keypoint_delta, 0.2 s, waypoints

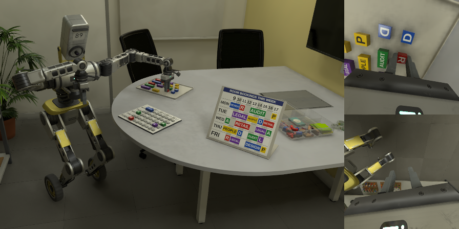R -464 724 1621, 0 100 0, 48 0 -88, 35. L -5 875 2218, -1 100 0, -54 0 -84, 23. Base. Camera 896, 2 44 90, 100 -4 0

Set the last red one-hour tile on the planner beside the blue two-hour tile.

R500500500 L500484498512500519488500481 B500500500
